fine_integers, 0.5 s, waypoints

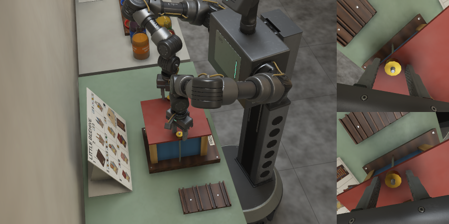R 366 -81 991, 0 0 -100, -89 46 0, 50. L 414 138 990, 0 0 -100, 38 -93 0, 50. Base. Camera 868 1213 2382, -24 -64 -73, -92 38 -3
36556,-8113,99077,-16243,26854,16,5038,41402,13778,98997,-30826,-6034,5,4974,0,0,0

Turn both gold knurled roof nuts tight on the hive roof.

36875,-8315,103914,-16485,26710,24,5038,41418,14083,103847,-30776,-6301,1,4974,3,0,1
